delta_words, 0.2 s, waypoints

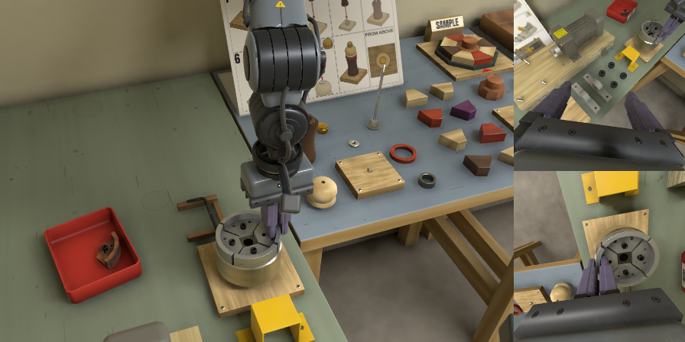R 28 605 559, 0 100 0, -94 0 -33, 9. L 161 491 218, -62 72 31, 54 11 83, 94. Base. Camera 705, 0 66 75, 100 0 0

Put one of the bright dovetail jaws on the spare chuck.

R down 3 tipaway 0 close 9
